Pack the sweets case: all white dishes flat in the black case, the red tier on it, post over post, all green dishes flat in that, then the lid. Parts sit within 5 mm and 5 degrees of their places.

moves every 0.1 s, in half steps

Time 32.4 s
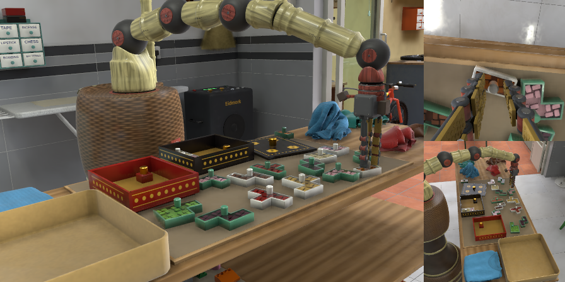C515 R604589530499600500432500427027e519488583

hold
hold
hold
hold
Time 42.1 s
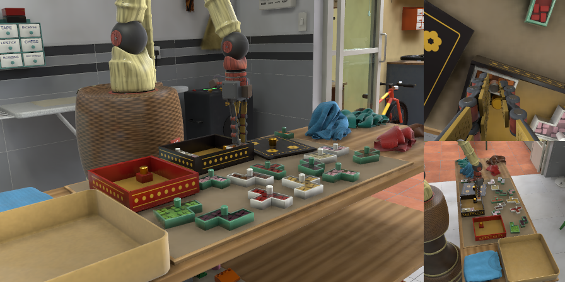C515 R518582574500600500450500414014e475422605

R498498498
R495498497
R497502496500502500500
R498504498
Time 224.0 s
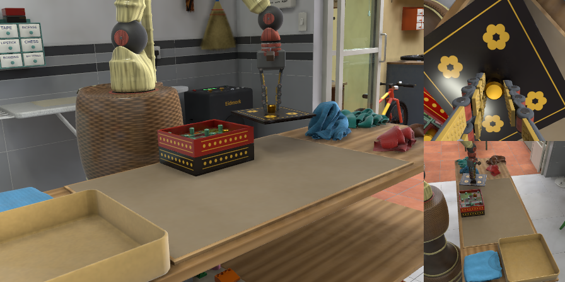C515 R548561606500600500599500488025e479418627

R455480476500530502500
R436492465500540502500
R423494460500550500500
R414494457500554500500
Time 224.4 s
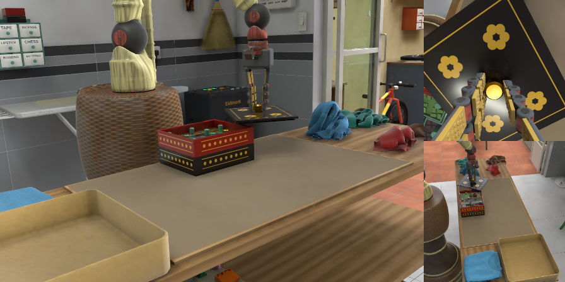C515 R535561599501600500591500458025e471414625

R414494455500556500500e455492488
R414496455500556502500
R414498455500558502500
R414494455500558502500
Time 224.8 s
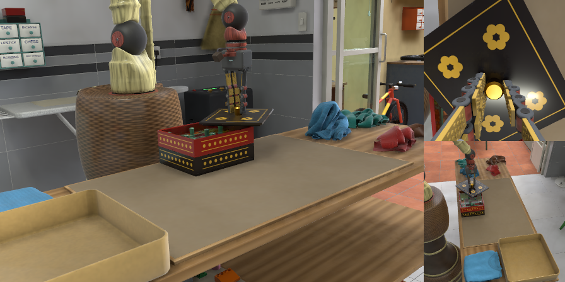C515 R518561590501600501567500425025e460412623

R414496453500556502500
R414496455498556502500
R416496457498554502500
R426498463498548502500
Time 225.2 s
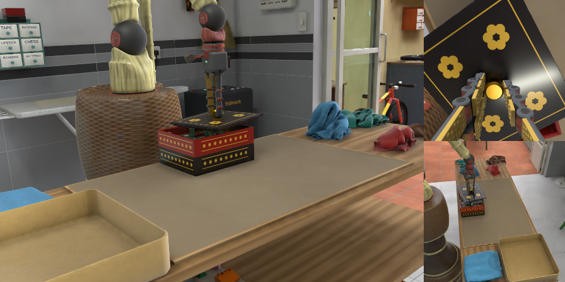C515 R501561581501600501533501406025e452409621

R439500469500538502500
R459502479500526502500
R475502486498516502500
R489500494498508502500
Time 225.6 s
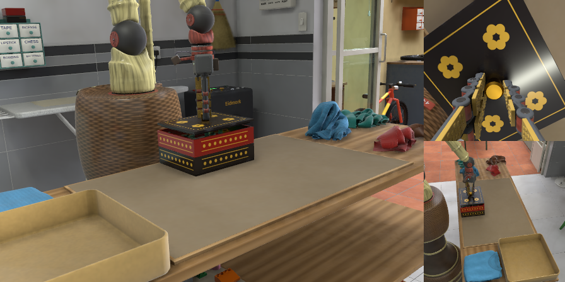C515 R493562577500600501516501401025e448409620

hold
hold
hold
R498498500
R498502500
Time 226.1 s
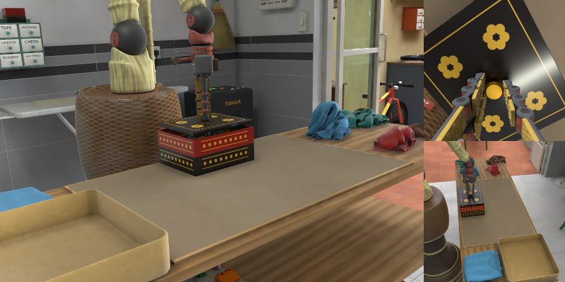C515 R493562577500600501515501401025e449409620

R498504500
R498506500
R498506500
R498506500
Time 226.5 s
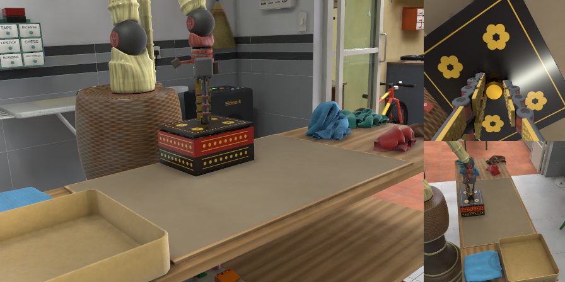C515 R493564577500600501516501401025e450410618

R498504500
R498504500
R498504500
R498502500
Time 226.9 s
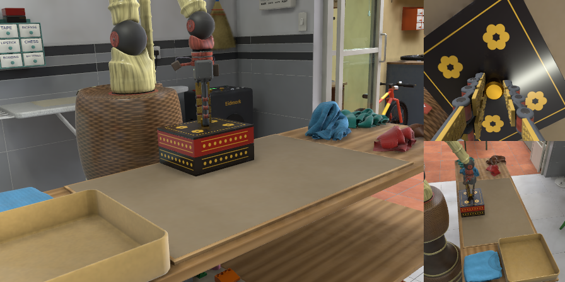C515 R493566577500600501516501401025e451411617

hold
hold
R498500500500500500510
hold
hold
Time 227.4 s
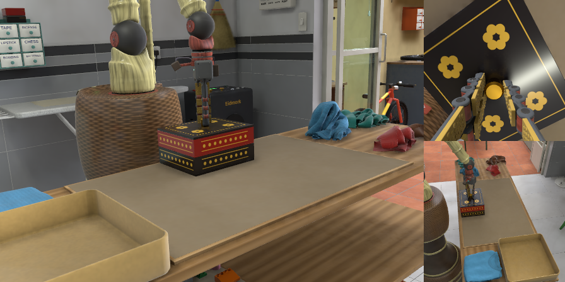C515 R493566577500600501516501401028e451411617

hold
hold
hold
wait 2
R498486500
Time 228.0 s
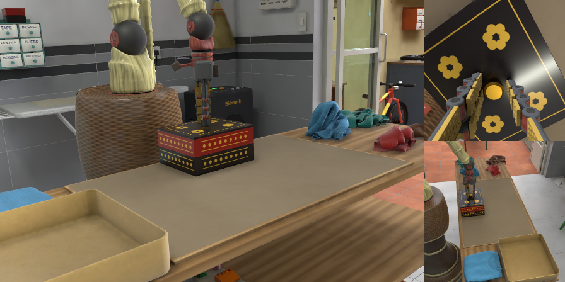C515 R493566577500600501516501401036e451411617

R498470500498500500534
R498444500
R498426502
R498412502
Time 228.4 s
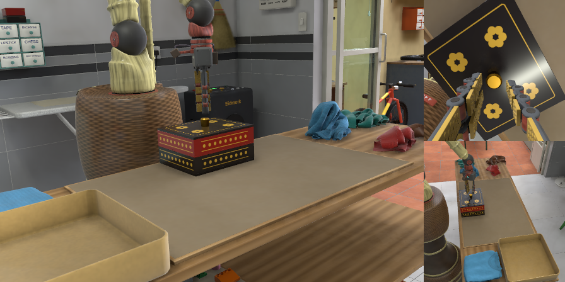C515 R493555577500600500516500401036e445407623

R498408500
R500410500
R500416500
R500436500
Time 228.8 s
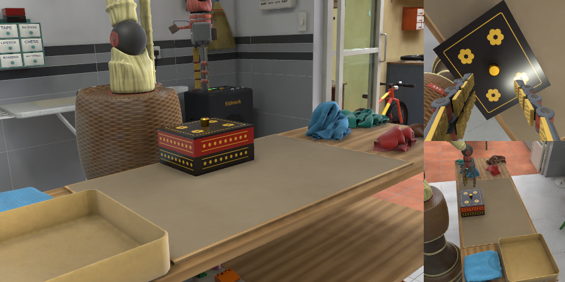C515 R493537577500600499516499401064e436402632

R498456500
R498480500
hold
R498498500
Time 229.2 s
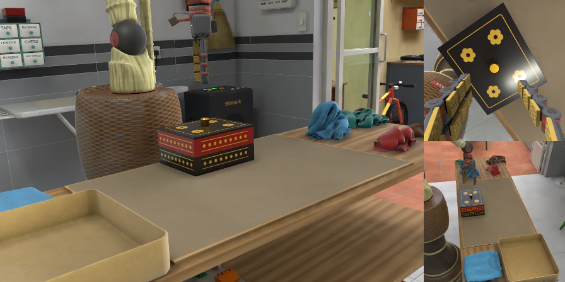C515 R493534577500600500516500401070e434401634

hold
hold
hold
hold
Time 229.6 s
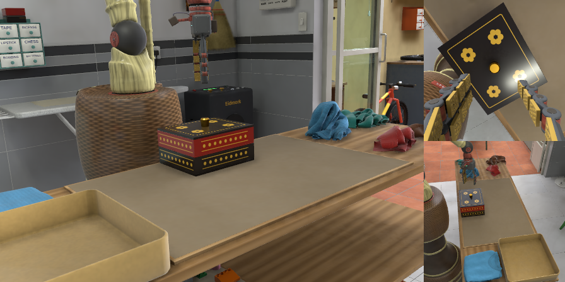C515 R493534577500600500516500401070e434401634

hold
hold
hold
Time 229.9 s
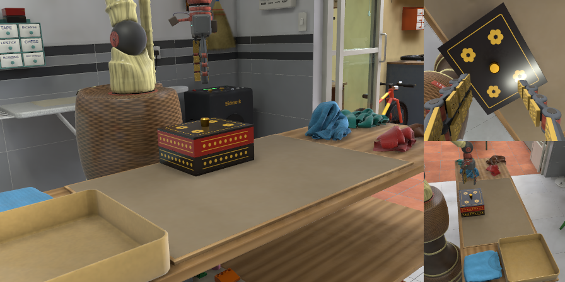C515 R493534577500600500516500401070e434401634

hold
hold
hold
hold
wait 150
done
